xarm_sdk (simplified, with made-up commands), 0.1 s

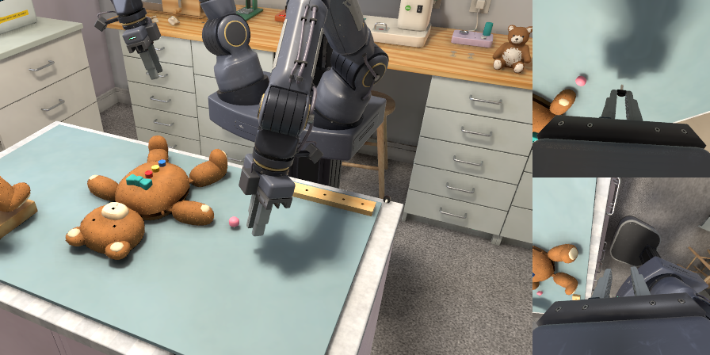R 302 -255 184, -13 22 -97, -87 -50 0, 33. L 581 227 80, 19 -13 -97, 55 83 0, 15. Base. Camera 1127 583 625, -71 -43 -56, -52 85 0
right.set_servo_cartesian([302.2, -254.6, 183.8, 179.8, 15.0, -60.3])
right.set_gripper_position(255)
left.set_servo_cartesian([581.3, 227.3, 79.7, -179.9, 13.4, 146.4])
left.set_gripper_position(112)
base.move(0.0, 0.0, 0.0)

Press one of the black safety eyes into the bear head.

right.set_servo_cartesian([302.2, -254.4, 183.9, 179.8, 15.0, -60.3])
left.set_servo_cartesian([613.4, 173.2, 89.1, -179.3, 25.7, 135.0])
left.set_gripper_position(4)
base.move(0.0, -0.1, 0.0)
